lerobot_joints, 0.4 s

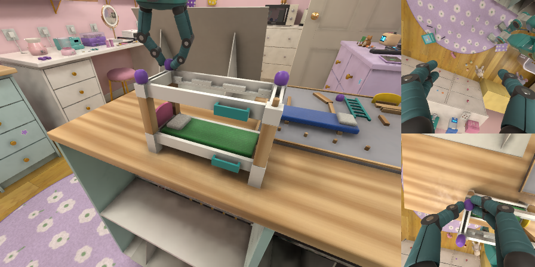R joints 76 69 -61 104 -99 92 16, 486 -292 976, 13 -11 -98, -82 -58 -5, 11, tips 0 -15 145, 12 13 146, -12 15 146. L joints 58 112 -34 123 -64 93 -104, 300 389 1097, 0 0 -100, -76 -65 0, 112, tips 0 66 145, 12 -64 147, -12 -64 147. Torso joints 484. Base. Head -46 35. Camera 169 -63 1058, 57 -59 -57, -72 -70 0
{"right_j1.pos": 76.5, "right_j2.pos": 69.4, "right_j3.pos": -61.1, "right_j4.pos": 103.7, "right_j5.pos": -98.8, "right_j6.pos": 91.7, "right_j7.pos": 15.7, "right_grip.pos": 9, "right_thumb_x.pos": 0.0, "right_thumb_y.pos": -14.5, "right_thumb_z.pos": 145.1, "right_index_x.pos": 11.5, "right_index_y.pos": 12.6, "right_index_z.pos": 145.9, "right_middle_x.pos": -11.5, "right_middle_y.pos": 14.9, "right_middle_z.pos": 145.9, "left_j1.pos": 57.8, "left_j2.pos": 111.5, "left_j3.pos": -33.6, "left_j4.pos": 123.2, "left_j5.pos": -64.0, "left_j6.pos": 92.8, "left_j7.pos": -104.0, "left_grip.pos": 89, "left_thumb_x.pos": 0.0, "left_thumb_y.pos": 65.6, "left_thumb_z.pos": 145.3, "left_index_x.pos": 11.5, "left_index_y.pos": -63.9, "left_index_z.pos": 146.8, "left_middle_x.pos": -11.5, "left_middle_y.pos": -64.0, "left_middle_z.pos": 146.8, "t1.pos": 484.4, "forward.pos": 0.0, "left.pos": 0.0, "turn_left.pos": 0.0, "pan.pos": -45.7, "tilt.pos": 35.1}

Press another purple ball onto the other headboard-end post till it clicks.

{"right_j1.pos": 76.8, "right_j2.pos": 69.5, "right_j3.pos": -60.9, "right_j4.pos": 103.8, "right_j5.pos": -98.5, "right_j6.pos": 92.1, "right_j7.pos": 15.7, "right_grip.pos": 0, "right_thumb_x.pos": 0.0, "right_thumb_y.pos": -3.5, "right_thumb_z.pos": 140.8, "right_index_x.pos": 11.5, "right_index_y.pos": 5.6, "right_index_z.pos": 143.5, "right_middle_x.pos": -11.5, "right_middle_y.pos": 6.6, "right_middle_z.pos": 142.6, "left_j1.pos": 57.8, "left_j2.pos": 111.6, "left_j3.pos": -33.6, "left_j4.pos": 123.3, "left_j5.pos": -64.0, "left_j6.pos": 92.7, "left_j7.pos": -104.0, "left_grip.pos": 89, "left_thumb_x.pos": 0.0, "left_thumb_y.pos": 65.6, "left_thumb_z.pos": 145.3, "left_index_x.pos": 11.5, "left_index_y.pos": -64.7, "left_index_z.pos": 146.7, "left_middle_x.pos": -11.5, "left_middle_y.pos": -64.8, "left_middle_z.pos": 146.6, "t1.pos": 484.4, "forward.pos": -0.1, "left.pos": -0.1, "turn_left.pos": 0.0, "pan.pos": -45.6, "tilt.pos": 35.0}
